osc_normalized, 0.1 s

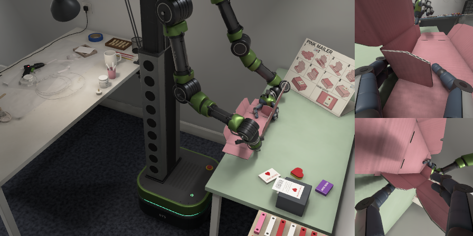R 485 -151 873, -16 87 -46, -47 35 81, 72, tips 0 -45 146, 12 44 147, -12 44 147. L 467 92 820, 23 -95 -22, -97 -20 -17, 73, tips 0 46 145, 12 -44 147, -12 -45 147. Base. Camera 803 -1580 2052, -37 71 -60, 89 46 0

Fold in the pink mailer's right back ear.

[-0.078, 0.066, 0.006, -0.001, -0.011, -0.022, -0.15, 0.000, 0.000, 0.000, 0.000, 0.000, 0.000, 0.000, 0.000, 0.000, -0.002, 0.001, 0.001, 0.000, 0.000, 0.000, -0.32, 0.000, 0.000, 0.000, 0.000, 0.000, 0.000, 0.000, 0.000, 0.000, 0.000, 0.000, 0.000]
